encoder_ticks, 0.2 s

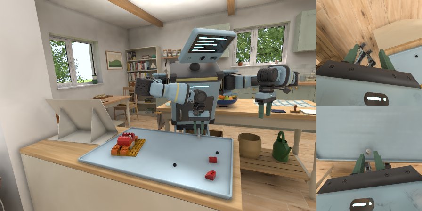R joints 124 16 -103 117 -89 78 -74, 365 -17 50, -1 -1 -100, -10 -100 1, 27. L joints 123 69 -84 124 -83 98 -89, 409 320 152, 1 1 -100, 57 -82 0, 60. Torso joints 396. Base. Camera 1280 -174 407, -98 -8 -21, -7 100 -5
3457,2230,876,3384,1030,2931,1209,27,3447,2833,1092,3460,1104,3165,1031,60,396,0,0,2048

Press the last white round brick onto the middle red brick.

3455,2229,875,3382,1026,2928,1207,27,3446,2833,1092,3460,1104,3165,1030,60,396,0,0,2048
